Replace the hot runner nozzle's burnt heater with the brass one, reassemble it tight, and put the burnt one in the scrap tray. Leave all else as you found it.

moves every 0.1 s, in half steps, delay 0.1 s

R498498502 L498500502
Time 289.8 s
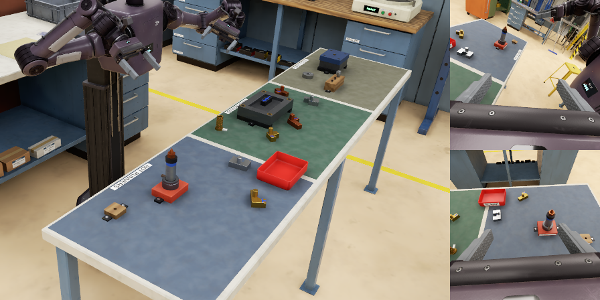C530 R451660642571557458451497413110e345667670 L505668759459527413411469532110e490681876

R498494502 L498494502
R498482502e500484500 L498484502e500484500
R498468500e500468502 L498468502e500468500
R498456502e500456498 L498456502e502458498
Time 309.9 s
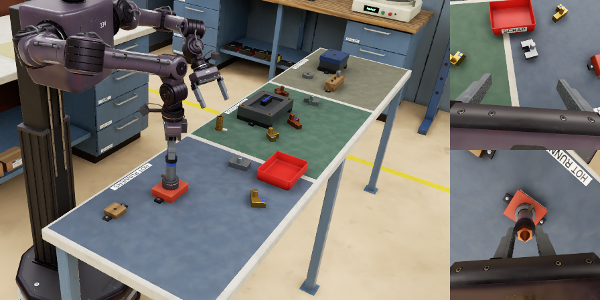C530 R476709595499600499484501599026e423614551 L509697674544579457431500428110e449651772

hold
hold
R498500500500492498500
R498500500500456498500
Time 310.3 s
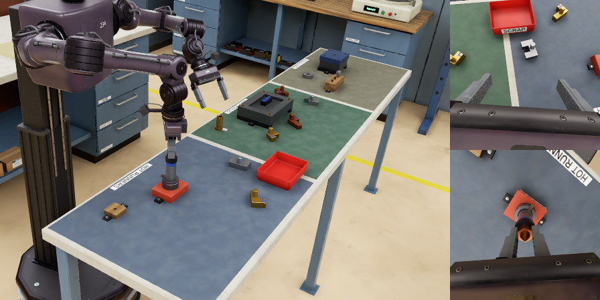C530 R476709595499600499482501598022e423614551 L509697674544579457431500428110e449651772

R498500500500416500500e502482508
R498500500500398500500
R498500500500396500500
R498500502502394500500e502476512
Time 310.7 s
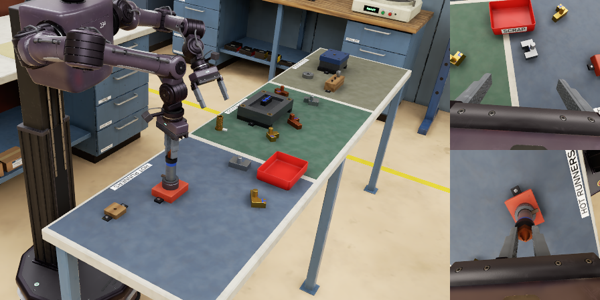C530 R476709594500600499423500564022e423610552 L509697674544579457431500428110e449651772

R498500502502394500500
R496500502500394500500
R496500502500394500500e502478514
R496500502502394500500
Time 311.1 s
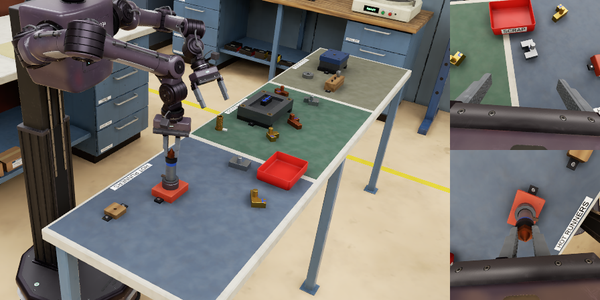C530 R476709594501600499401500488022e423605555 L509697674544579457431500428110e449651772

R496500502500394500500
R494498502500394500500e504496506
R494498502500394500500e502506498
R494498502500394500500e504506500
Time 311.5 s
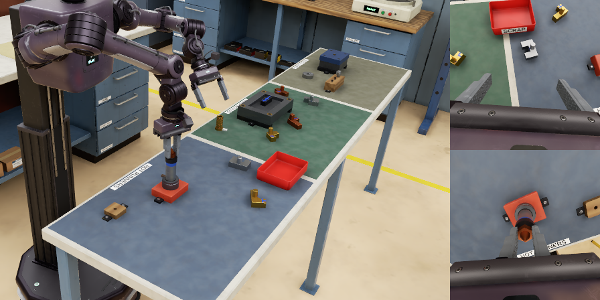C530 R476709595501600500439500421022e422603556 L509697674544579457431500428110e449651772

R494498502500394500500e504506500
R494498502500396502500
R494498500500394502500e504504502
R494498500500394500500
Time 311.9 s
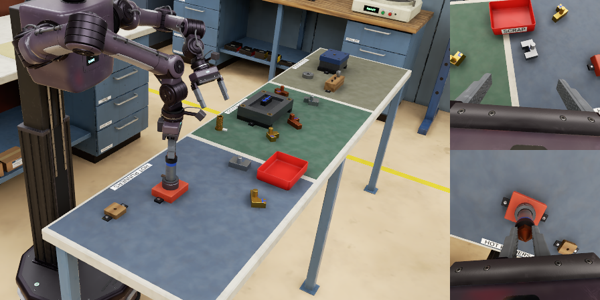C530 R476709595501600500515500401022e422603556 L509697674544579457431500428110e449651772

R492498500500396500500e504500504
R494498500500394500500e504506502
R494498498500394500500
R494498498500396500500e504504502
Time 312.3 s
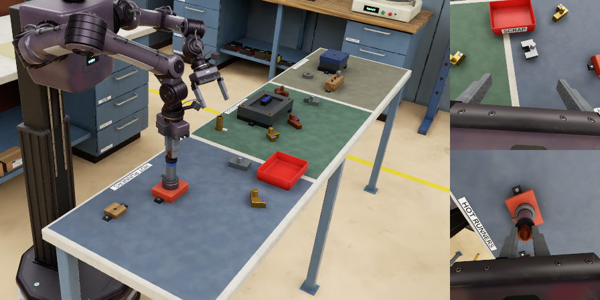C530 R476709595500600501581500442022e422602556 L509698674544579457431500428110e449651772

R494498498500396500500e506506502
R494498498500394500500e504506500
R494498498500394500500
R496498498500396500500
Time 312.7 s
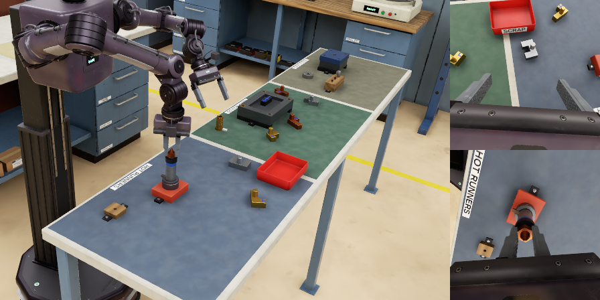C530 R476709595500600501598500518022e423602556 L509697674544579457431500428110e449651772

R496498498500402500500
R496498498500438500500
hold
hold
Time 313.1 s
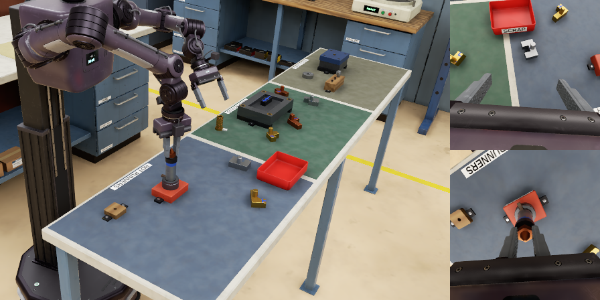C530 R476709595499600500580500561022e423599559 L509697674544579457431500428110e449651772

R496498498500500500500
hold
R496498498500500500511
hold
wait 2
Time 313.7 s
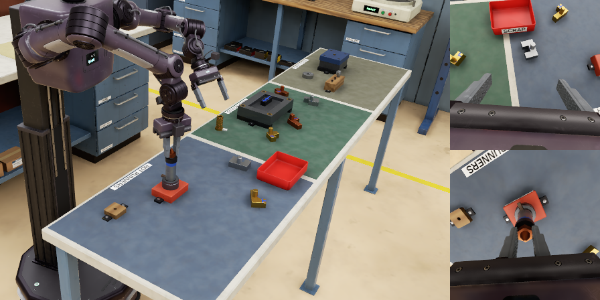C530 R476709595499600500579500561029e423599559 L509697674544579457431500428110e449651772

R498500498500508500500
R498500498500544500500
R498500500500584500500
R498498500500602500500
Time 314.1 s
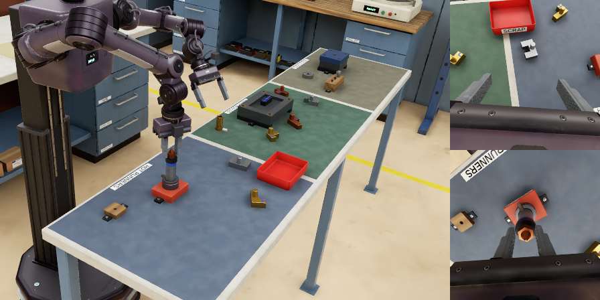C530 R476709595499600500591501541033e423602557 L509697674544579457431500428110e449651772

R498498500500606500500
R498500500500606500500
R498500500500606500500e502522490
R498498498500606498500
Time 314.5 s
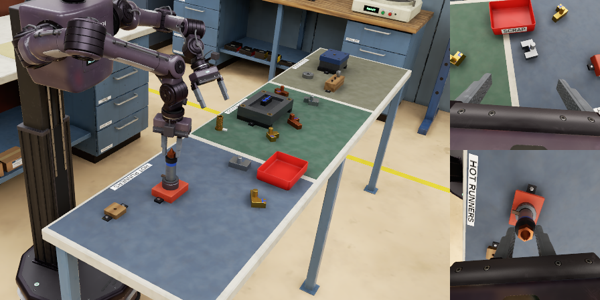C530 R476709595499600501593501463033e422607554 L509697674544579457431500428110e449651772

R496498498498606500500
R496500500500606500500
R498500500500606500500
R498500498500606500500e502518496
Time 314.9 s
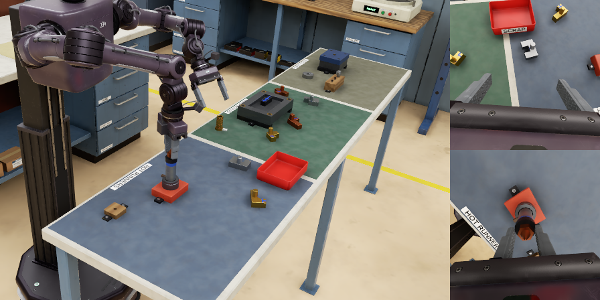C530 R476709595500600501537501407033e422613551 L509697674544579457431500428110e449651772

R498498500500606500500
R496498500500606500500e502500502
R496498498500606500500
R498498500498604500500e504498504
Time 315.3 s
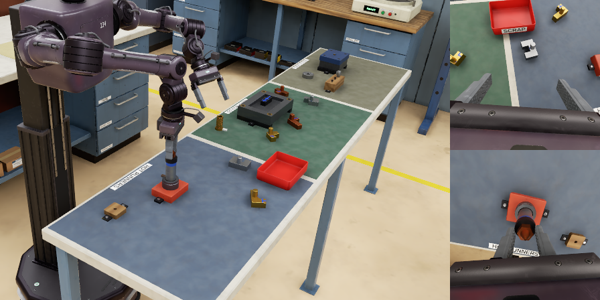C530 R476709595500600500459500409033e422614550 L509697674544579457431500428110e449651772

R498500500500606500500e504494506
R498498498500606500500
R496498498500606500500e504498504
R496500498500606500500
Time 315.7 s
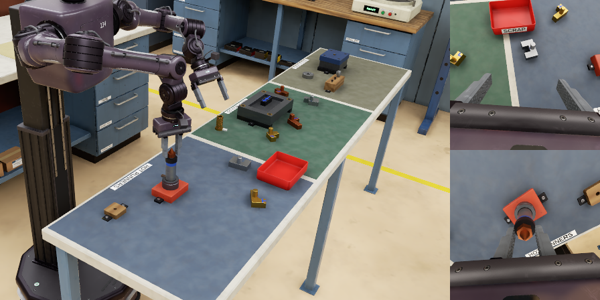C530 R476709595500600500406500466033e422613551 L509697674544579457431500428110e449651772

R498498500500606500500e504500504
R498500500500606500500e504500504
R498498500498606500500e504498504
R496498498500606500500e504496506
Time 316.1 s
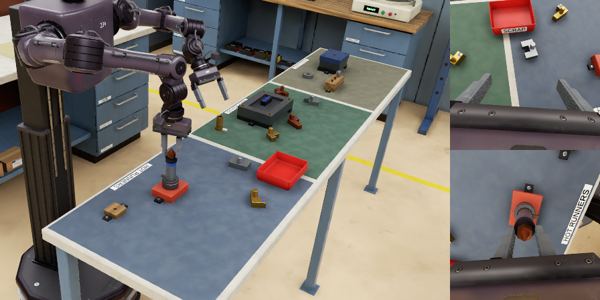C530 R476709595500600500410500545033e423613551 L509697674544579457431500428110e449651772

R496498498500606500500
R496500498500606500500e504502502
R496500498500598500500e504498504
R498498500500562500500
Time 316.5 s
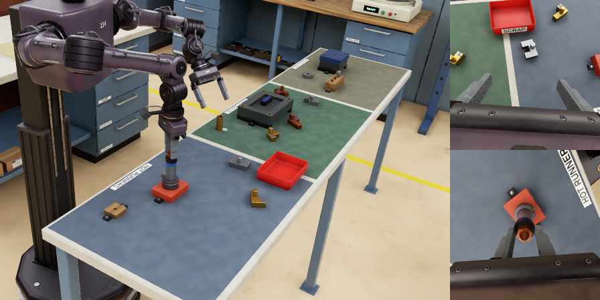C530 R476709595500600499470500595033e423613551 L509697674544579457431500428110e449651772

hold
hold
hold
R498498500500500498467
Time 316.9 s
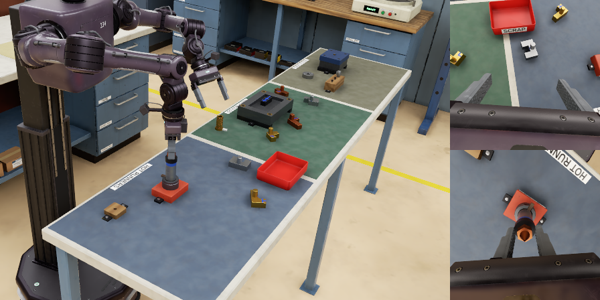C530 R476709595499600499487500599033e423613551 L509697674544579457431500428110e449651772

hold
hold
R496500498
hold
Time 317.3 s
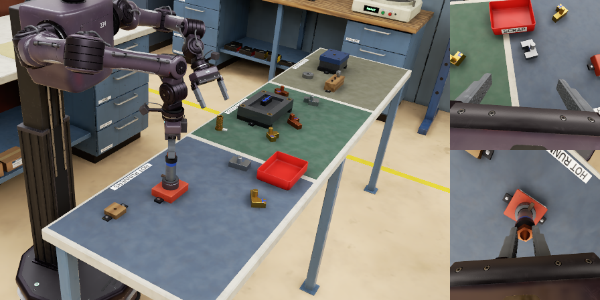C530 R476709595500600499487501599022e422613551 L509697674544579457431500428110e449651772

hold
R496500500500476500500
R496500500500432500500e504484510
R496500500500404500500
R496500500500396500500
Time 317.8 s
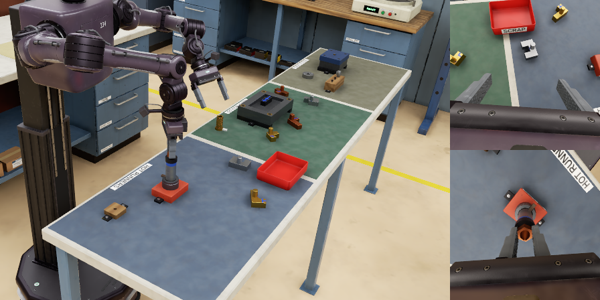C530 R476709595500600499455501589022e422611552 L509697674544579457431500428110e449651772

R496500500500394502500e504478514
R496500500500394502500
R496500500500394500500e504476516
R496500500500394500500
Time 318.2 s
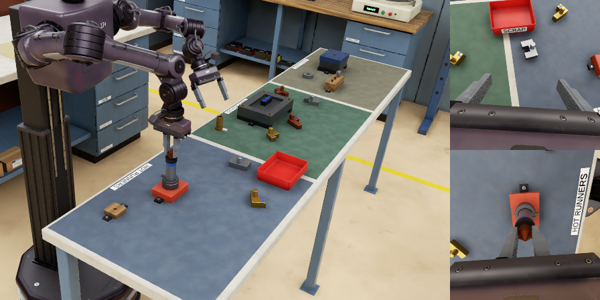C530 R476708595501600500405501531022e422605554 L509697674544579457431500428110e449651772

R496500500500394500500
R496500500500394500500e504496506
R496500500500394500500
R496500500500394500500e504500504
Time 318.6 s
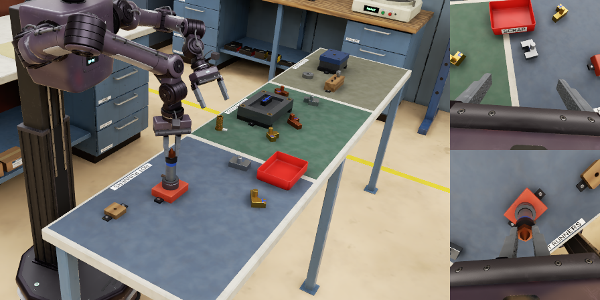C530 R476708595501600500412501453022e422602556 L509697674544579457431500428110e449651772

R496500500500394500500
R494500500500394500500e504506500
R494500500500394500500
R494500500500394500500e504508500
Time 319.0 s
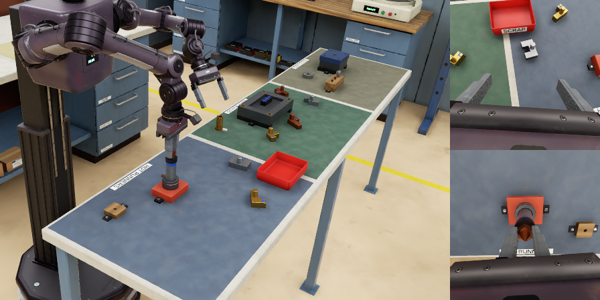C530 R476708595501600500473501404022e422602556 L509697674544579457431500428110e449651772

R494500500500394500500
R494500500500394500500e504506500
R494500500500394500500
R494500500500394500500e504508500
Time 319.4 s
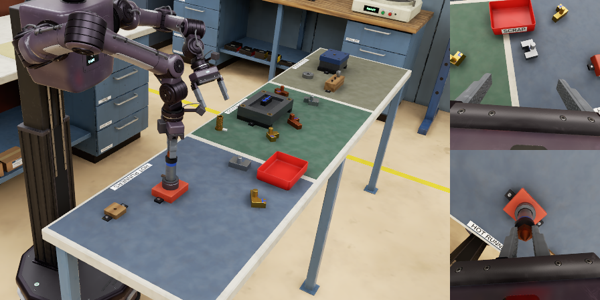C530 R476708595500600501551500414022e422602556 L509697674544579457431500428110e449651772

R494500500500394500500
R494500500500394500500e504502504
R494498498500394500500e504504502
R494498498500394500500
